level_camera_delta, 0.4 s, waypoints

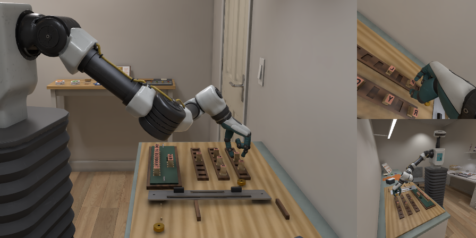R 208 463 1277, -1 100 -2, 100 1 5, 14, tips 15 27 124, 15 67 126, 6 43 74, -10 40 66, -21 39 60. Base. Camera 546, 0 26 97, 100 -1 0

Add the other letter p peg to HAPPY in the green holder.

R517503497502500499499t500500500i500499500m500500500r500500500l500500499
